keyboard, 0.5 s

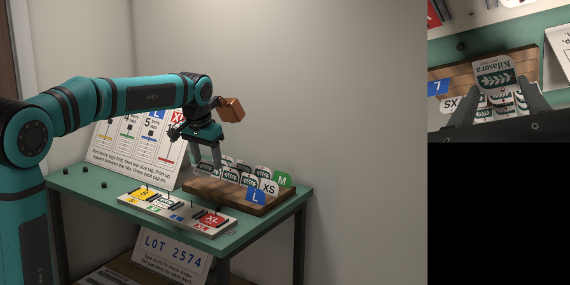R -30 677 1577, 15 97 18, -78 1 63, 60. Camera 786, -1 37 93, 100 2 0

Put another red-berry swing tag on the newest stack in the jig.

> a79 f40 s29 k14 j11 x3
